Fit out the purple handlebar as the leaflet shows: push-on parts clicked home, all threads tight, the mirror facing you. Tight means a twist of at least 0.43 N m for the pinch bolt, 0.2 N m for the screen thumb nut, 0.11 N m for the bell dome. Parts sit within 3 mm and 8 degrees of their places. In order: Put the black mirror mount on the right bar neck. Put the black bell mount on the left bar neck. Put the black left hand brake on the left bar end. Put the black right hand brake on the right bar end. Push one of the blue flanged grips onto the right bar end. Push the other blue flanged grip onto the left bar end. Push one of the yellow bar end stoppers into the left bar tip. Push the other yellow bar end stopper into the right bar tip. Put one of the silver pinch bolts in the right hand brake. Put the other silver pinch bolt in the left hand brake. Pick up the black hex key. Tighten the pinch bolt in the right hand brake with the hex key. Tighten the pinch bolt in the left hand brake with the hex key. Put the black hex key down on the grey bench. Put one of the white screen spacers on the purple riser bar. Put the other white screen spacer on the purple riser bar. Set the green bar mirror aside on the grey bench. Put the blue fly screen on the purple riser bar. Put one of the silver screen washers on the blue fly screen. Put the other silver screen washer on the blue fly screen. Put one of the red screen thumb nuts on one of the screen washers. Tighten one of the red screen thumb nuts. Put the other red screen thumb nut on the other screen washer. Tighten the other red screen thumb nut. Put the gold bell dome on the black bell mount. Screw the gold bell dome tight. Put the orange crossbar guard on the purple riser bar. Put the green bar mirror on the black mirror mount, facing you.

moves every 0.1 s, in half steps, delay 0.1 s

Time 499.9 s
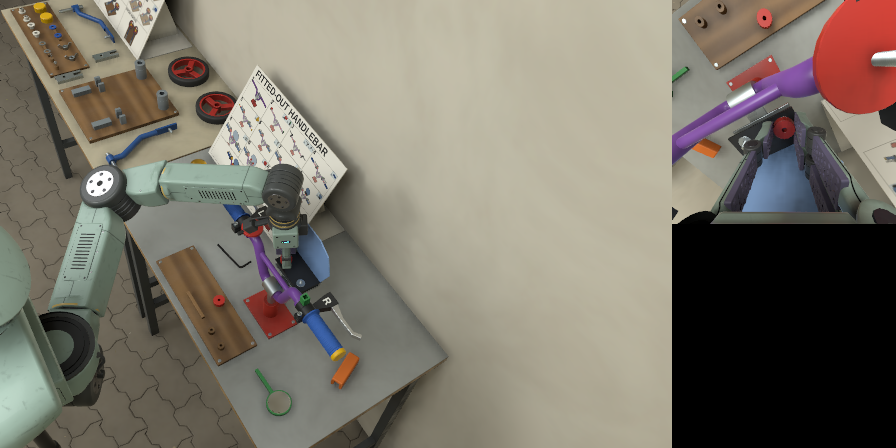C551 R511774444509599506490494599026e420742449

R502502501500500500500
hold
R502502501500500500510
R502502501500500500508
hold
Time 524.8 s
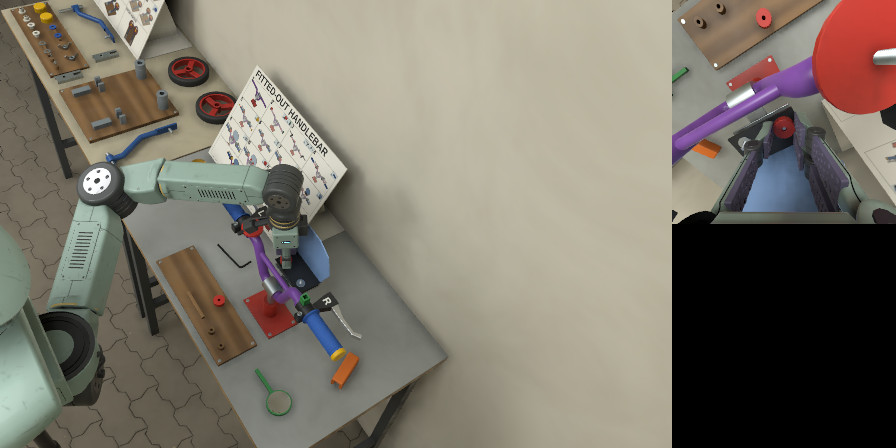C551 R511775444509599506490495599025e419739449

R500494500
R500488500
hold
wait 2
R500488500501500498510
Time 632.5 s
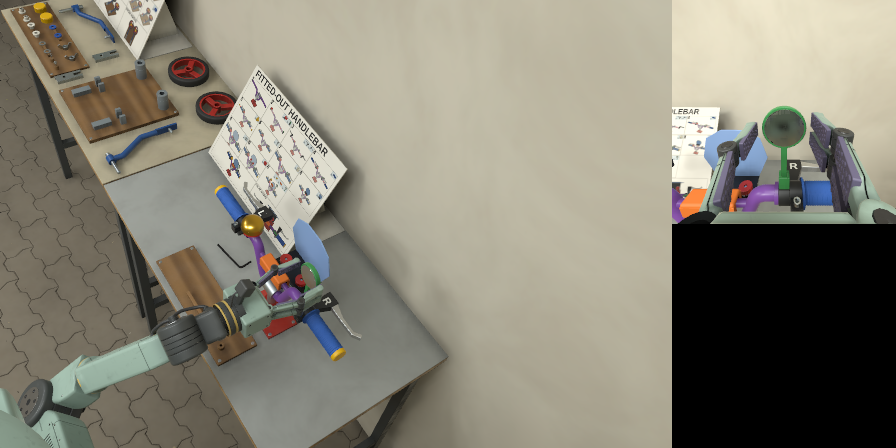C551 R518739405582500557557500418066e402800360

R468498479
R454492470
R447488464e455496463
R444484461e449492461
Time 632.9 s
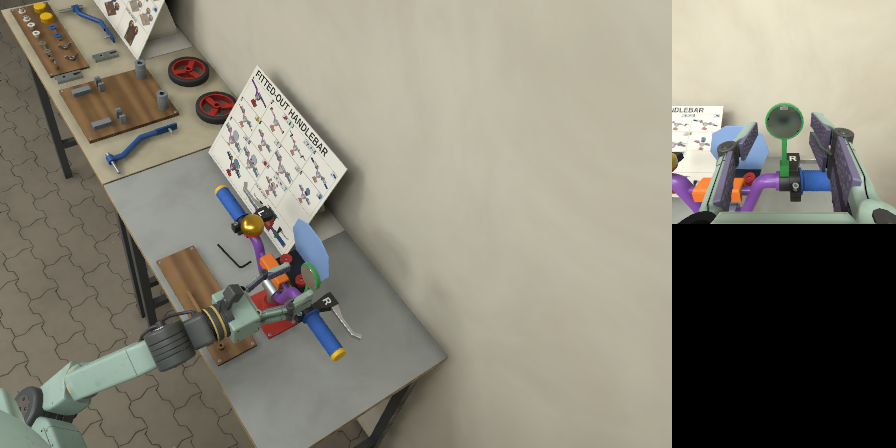C551 R512738401582500557557500418066e398801355

R444484461
R447486464
R454486470
R469490481
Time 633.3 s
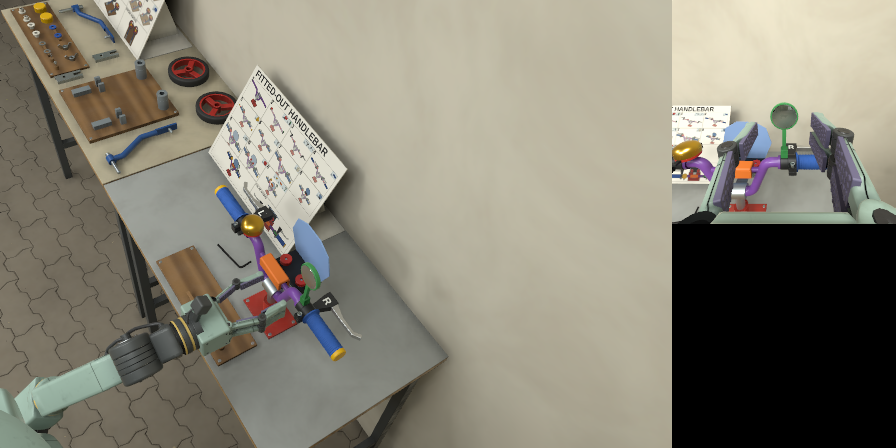C551 R502735393582500557557500418066e388800347

R484494491500502500500
R491496498
R497498500
hold
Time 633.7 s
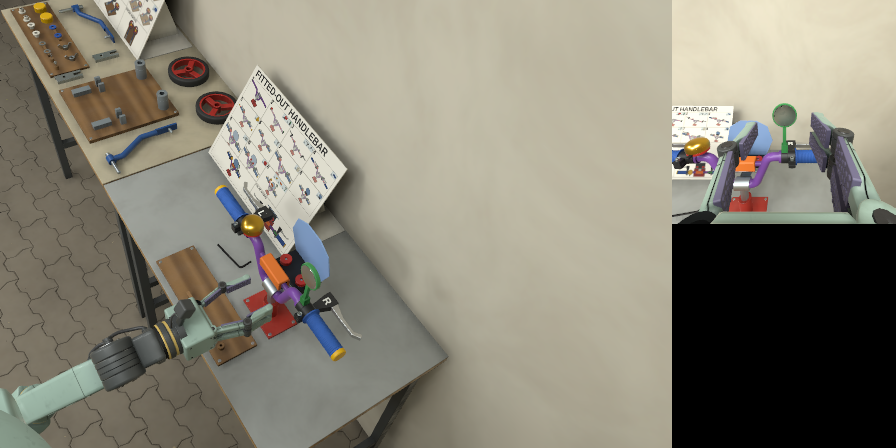C551 R496733390583500556556500417066e385800343

hold
hold
hold
hold
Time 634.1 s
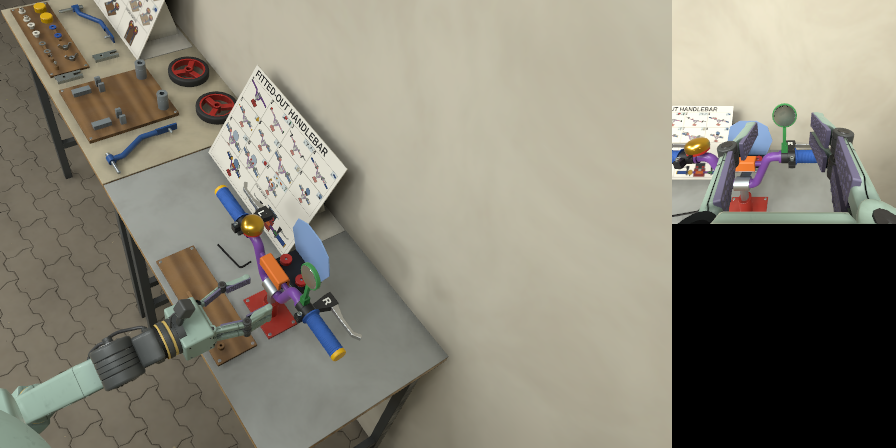C551 R496733390583500556556500417066e385800343

hold
hold
hold
hold
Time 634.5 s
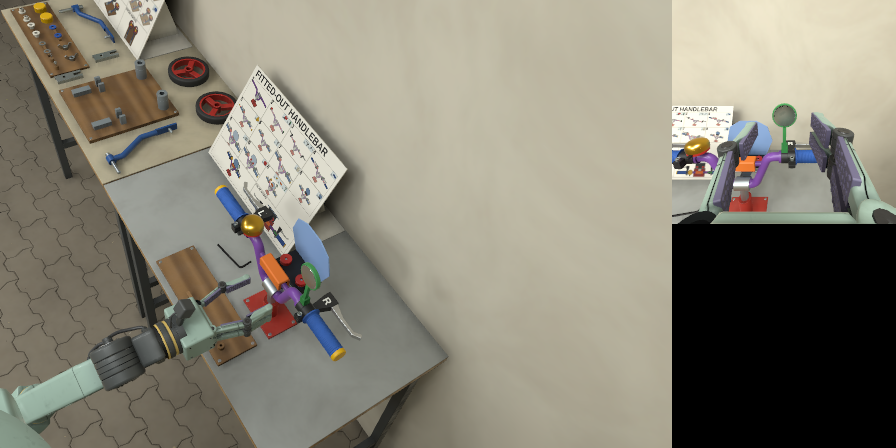C551 R496733390583500556556500417066e385800343

done
